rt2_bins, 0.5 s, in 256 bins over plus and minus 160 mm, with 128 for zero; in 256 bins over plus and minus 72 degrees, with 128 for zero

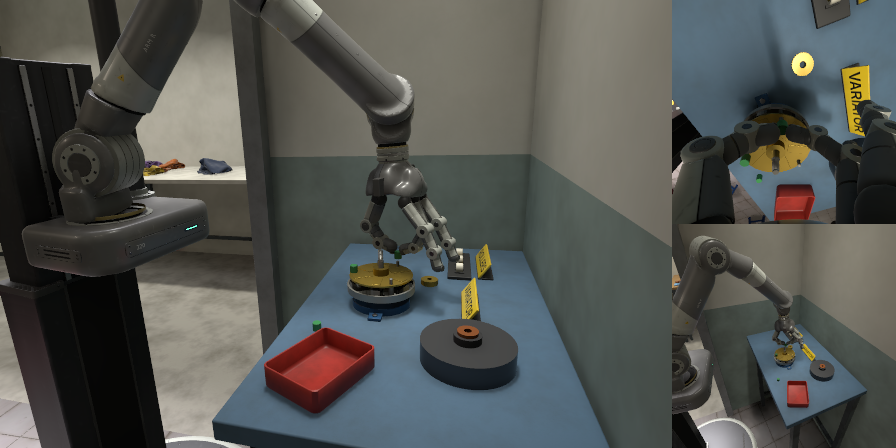R 561 226 91, 7 -2 -100, 97 -23 7, 6, tips 0 -17 159, 30 98 175, 0 12 161, -30 94 176. Base. Camera 781 -529 361, -41 87 -26, 91 41 -4

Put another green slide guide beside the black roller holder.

0 174 175 124 128 127 127 255 128 124 131 128 126 128 128 134 133 128 128 129 128 128 128
